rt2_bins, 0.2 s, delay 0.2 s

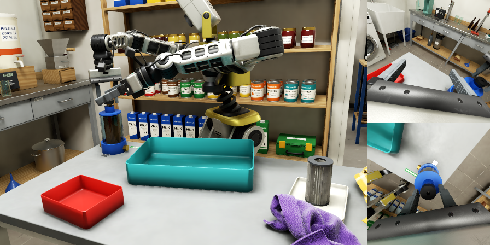R 521 44 198, 0 0 -100, 100 -8 0, 48. L 574 253 255, 83 -39 -39, -43 -90 0, 110. Base. Camera 759 1150 421, -43 -86 -28, -89 46 -5

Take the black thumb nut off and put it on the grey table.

0 128 128 128 128 128 35 143 128 128 128 128 128 128 0 128 128 128
